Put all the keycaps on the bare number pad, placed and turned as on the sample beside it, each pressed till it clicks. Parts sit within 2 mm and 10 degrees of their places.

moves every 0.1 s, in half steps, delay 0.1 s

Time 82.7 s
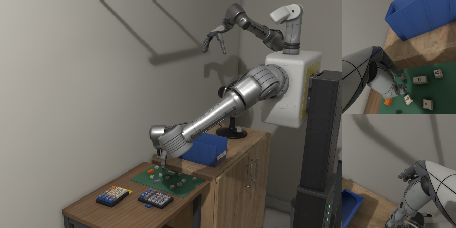C518 R560569749500600500420500560103t509490633i525612635m507613635r489613631e649556777 L494703676500600499486499401011t515469634i516430635m507453580r489457571e507628569

hold
L501498497500500500500
hold
hold
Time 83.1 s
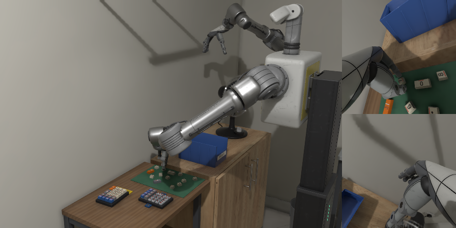C518 R560569748500600500420500560103t509490633i525612635m507613635r489613631e650556777 L494705679500600500481500402011t515469634i516430635m507453580r489457571e506628573

hold
hold
L499506506
L496514512500498500500
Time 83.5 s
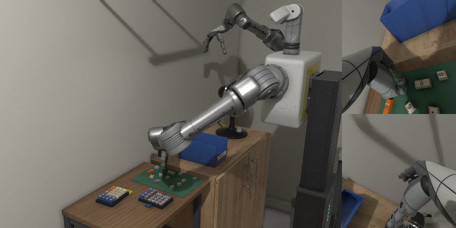C518 R560569749500600500420500560103t509490633i525612635m507613635r489613631e650556777 L494706679500600500481500402011t515469634i516430635m507453580r489457571e506628574

L497514511
L499510506t500498500i500501500
L500506500t501495500i501505500
L502502499t501495500
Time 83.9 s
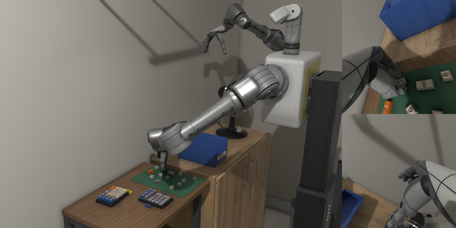C518 R560569749500600500420500560103t509490633i525612635m507613635r489613631e650556777 L493709682500600500482500402011t515469634i516430635m507453580r489457571e507630577

Lt501495500i501505500
Lt501495500i500505500
Lt500499500i500501500
Lt500495498i500505498m500500499r500500499
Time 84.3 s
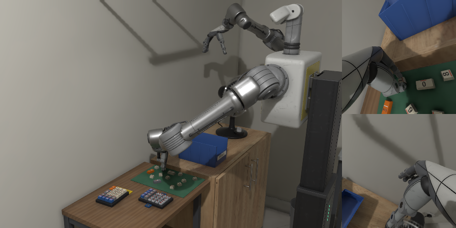C518 R560569748500600500420500560103t509490633i525612635m507613635r489613631e650556777 L493709682500600500482500402004t516464635i517435636m507453580r489457571e507630577

L502498499t500495498m500500496r500500497
L501486497t501493498i501506498
L501472494t501493499i501506499r500500497
L497470476500502500500t501493499m500500497r500500497
L494478448500508500500m500500497r500499497
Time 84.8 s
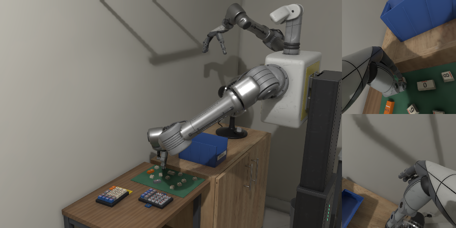C518 R560569749500600500420500560103t509490633i525612635m507613635r489613631e650556777 L493706682500600500482500402003t516463634i517435635m507453576r489457568e506629576

L488488411500514500500e486460436
L481494382500516500500e488450420
L477496368501518497500
L478494365501520497500
